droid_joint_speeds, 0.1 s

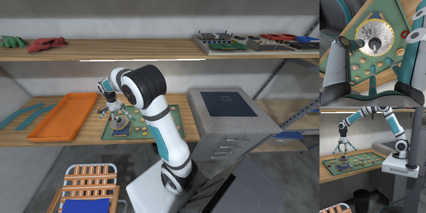R joints -9 23 99 0 59 48, 594 82 182, 0 0 -100, 78 -63 0, 71, tips 0 -44 147, 112 -37 130, 25 35 146, -25 35 147, -112 -36 130. Torso joints 632. Base. Camera 8 139 781, 57 -42 -71, -59 -81 0

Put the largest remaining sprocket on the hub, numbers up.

[0.30, -0.13, 0.28, -0.02, -0.16, -0.06, 0.53, 0.000, 0.000, 0.000, 0.000, 0.000, 0.000, 0.000, 0.000, 0.000, 0.000, 0.000, 0.000, 0.000, 0.000, 0.000, 0.000, 0.000, 0.000, 0.00]
